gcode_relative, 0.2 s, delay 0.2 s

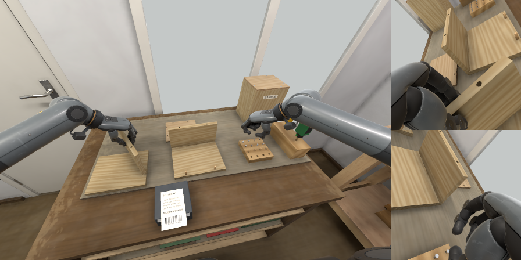R 532 -315 143, 0 -1 -100, 73 69 0, 7, tips 17 30 107, 25 63 109, 6 44 75, -13 40 67. L 561 210 142, 1 0 -100, -44 90 -1, 9, tips 17 -35 123, 25 -61 125, 6 -60 124, -14 -58 122. Base. Head -8 43. Camera 133 -11 576, 73 -10 -68, -14 -99 0

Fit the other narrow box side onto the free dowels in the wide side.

T1 G91 G1 X0.0 Y0.0 Z0.0 A0.0 B0.0 C0.0 S7.2
T2 G91 G1 X-8.9 Y-10.9 Z-0.2 A0.1 B-0.1 C-8.1 S0.0
